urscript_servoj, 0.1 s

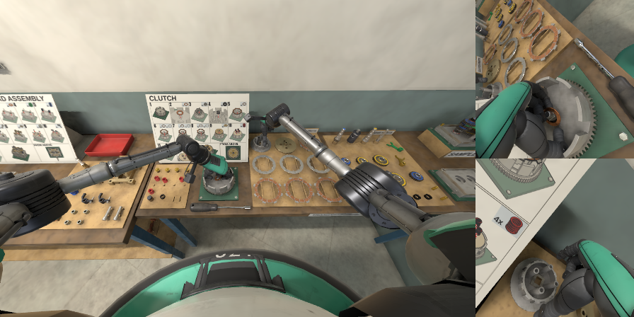R joints 45 18 -44 63 21 -59 33, 635 -153 68, -1 -1 -100, 100 -3 -1, 66, tips 15 -8 124, 15 102 125, 6 43 74, -10 40 66, -21 39 60. L joints 54 37 -80 90 76 -54 -46, 431 66 27, 10 17 -98, 2 98 17, 19, tips 18 -23 106, 17 -71 107, 6 -42 73, -10 -39 65, -21 -39 59. Torso joints 411. Base. Head -3 51. Camera 81 -1 595, 62 -3 -78, -5 -100 0
servoj([0.7937, 0.3186, -0.7608, 1.0991, 0.3709, -1.0341, 0.5714]) # right
rq_move(81) # right
set_thumb([0.015, -0.008, 0.124]) # right
set_index([0.015, 0.102, 0.125]) # right
set_middle([0.006, 0.043, 0.074]) # right
set_ring([-0.010, 0.040, 0.066]) # right
set_little([-0.021, 0.039, 0.060]) # right
servoj([0.9475, 0.6460, -1.4043, 1.5692, 1.3309, -0.9370, -0.8044]) # left
rq_move(205) # left
set_thumb([0.018, -0.023, 0.106]) # left
set_index([0.017, -0.071, 0.107]) # left
set_middle([0.006, -0.042, 0.073]) # left
set_ring([-0.010, -0.039, 0.065]) # left
set_little([-0.021, -0.039, 0.059]) # left
set_torso([0.411])
set_base([0.000, 0.000, 0.0000])
set_head([-0.0514, 0.8884])

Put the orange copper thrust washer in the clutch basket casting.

servoj([0.7866, 0.3273, -0.7591, 1.1179, 0.3706, -1.0393, 0.5752]) # right
rq_move(82) # right
set_ring([-0.010, 0.040, 0.067]) # right
set_little([-0.021, 0.039, 0.059]) # right
servoj([0.9718, 0.6573, -1.3991, 1.6281, 1.3218, -0.9747, -0.7618]) # left
rq_move(150) # left
set_thumb([0.016, -0.011, 0.106]) # left
set_index([0.015, -0.091, 0.107]) # left
set_middle([0.006, -0.044, 0.077]) # left
set_ring([-0.010, -0.040, 0.065]) # left
set_little([-0.021, -0.039, 0.060]) # left
set_base([0.000, 0.000, -0.0003])
set_head([-0.0526, 0.8859])
